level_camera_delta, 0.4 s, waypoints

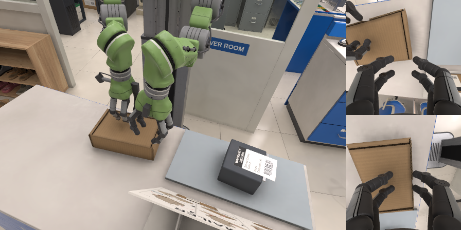R -132 482 521, 1 100 3, 28 -3 96, 41, tips 19 -29 147, 18 28 147, -18 28 147, -18 -29 147. L -45 445 401, -14 99 3, 90 14 -42, 40, tips 18 28 147, 18 -28 147, -18 -28 147, -18 28 147. Base. Camera 573, 4 68 73, 100 -6 0

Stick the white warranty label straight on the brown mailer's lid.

R475475485499532498502t500500500i500501500m500501500r500499500 L499502499501500499501t500500500i500500500m500500499r500500500 B500501500
